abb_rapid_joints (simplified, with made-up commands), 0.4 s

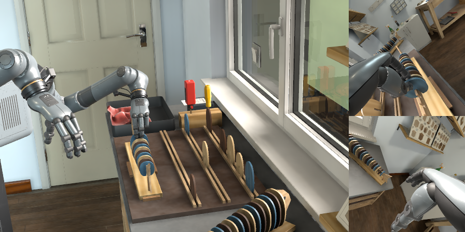R joints 80 61 -42 90 -111 92 -139, 605 -134 1208, 0 0 -100, 100 0 0, 96, tips 17 -13 122, 29 106 123, 6 107 125, -18 107 121. L joints -32 36 52 125 98 -93 -50, 303 470 960, 10 -13 -99, -71 68 -16, 0, tips 17 -37 123, 24 -53 125, 6 -53 124, -13 -42 56. Torso joints 662. Base. Camera 1608 -946 1727, -58 73 -34, 79 61 -5
T_ROB_R: MoveAbsJ [80.1,61.0,-41.9,90.1,-111.0,92.0,-139.0], v10, fine, tool0;
T_ROB_R: g_MoveTo 96.0;
T_ROB_R: Set_thumb [16.8,-12.7,121.9];
T_ROB_R: Set_index [29.1,106.0,123.5];
T_ROB_R: Set_middle [5.6,107.0,124.6];
T_ROB_R: Set_ring [-18.0,106.8,121.1];
T_ROB_L: MoveAbsJ [-31.7,36.3,51.9,125.5,97.5,-93.3,-50.3], v10, fine, tool0;
T_ROB_L: g_MoveTo 0.0;
T_ROB_L: Set_thumb [16.5,-37.1,123.0];
T_ROB_L: Set_index [24.0,-53.0,124.9];
T_ROB_L: Set_middle [5.6,-53.0,123.8];
T_ROB_L: Set_ring [-13.5,-41.8,56.5];
Set_torso [661.7];
Set_base [0.0,0.0,0.0];

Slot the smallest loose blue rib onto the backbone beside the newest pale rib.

T_ROB_L: MoveAbsJ [-31.7,36.2,51.7,125.3,97.3,-93.2,-50.5], v10, fine, tool0;
T_ROB_L: g_MoveTo 0.5;
T_ROB_L: Set_thumb [15.7,-37.1,123.0];
T_ROB_L: Set_index [24.0,-52.0,124.8];
T_ROB_L: Set_middle [5.6,-52.0,123.8];
T_ROB_L: Set_ring [-13.6,-41.7,56.4];
